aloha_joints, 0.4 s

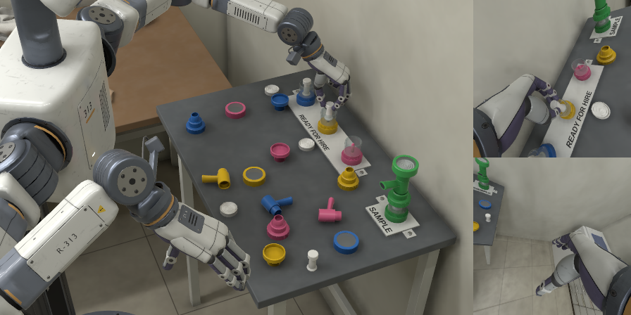R joints 117 88 -85 135 86 -86 47, 400 -330 319, 0 0 -100, 100 0 0, 96, tips 15 -12 123, 21 106 124, 4 106 125, -13 107 122, -28 104 102. L joints 70 75 -81 93 77 -44 15, 579 433 89, -1 -3 -100, -99 13 0, 14, tips 16 -30 124, 24 -59 125, 7 -60 125, -10 -43 56, -22 -42 50. Torso joints 736. Base. Camera 561 -1046 1186, -11 74 -66, 99 14 -1
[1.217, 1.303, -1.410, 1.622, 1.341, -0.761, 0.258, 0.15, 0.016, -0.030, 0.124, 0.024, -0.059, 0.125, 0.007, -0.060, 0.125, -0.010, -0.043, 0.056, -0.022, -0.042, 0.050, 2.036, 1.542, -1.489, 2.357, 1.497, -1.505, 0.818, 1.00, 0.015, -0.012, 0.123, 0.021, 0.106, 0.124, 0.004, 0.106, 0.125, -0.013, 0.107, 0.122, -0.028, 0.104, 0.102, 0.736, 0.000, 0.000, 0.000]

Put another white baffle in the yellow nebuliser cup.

[1.199, 1.296, -1.415, 1.613, 1.331, -0.737, 0.262, 0.00, 0.017, -0.043, 0.120, 0.022, -0.052, 0.123, 0.006, -0.054, 0.122, -0.010, -0.044, 0.055, -0.021, -0.041, 0.051, 2.036, 1.542, -1.489, 2.357, 1.497, -1.505, 0.818, 1.00, 0.015, -0.012, 0.123, 0.021, 0.106, 0.124, 0.004, 0.106, 0.125, -0.013, 0.107, 0.122, -0.028, 0.104, 0.102, 0.736, 0.000, 0.000, 0.000]
